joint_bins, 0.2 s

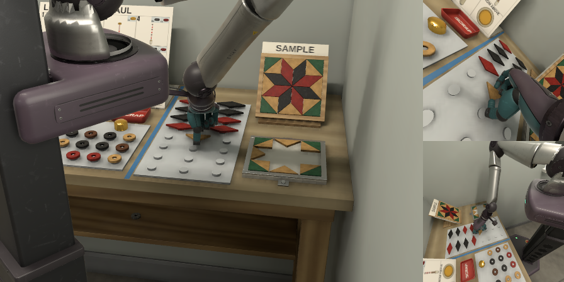R joints 23 86 36 113 1 -31 -74, 411 178 4, 0 0 -100, 65 76 0, 17, tips 17 24 106, 17 68 108, 6 43 74, -10 40 66, -22 39 59. Torso joints 900. Base. Camera -315 -735 608, 57 68 -46, 76 -65 0

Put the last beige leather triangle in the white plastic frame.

128 125 128 130 129 128 128 37 128 129 128 128 127 127 128 128 127 128 128 127 128 128 127 128 128 128 128
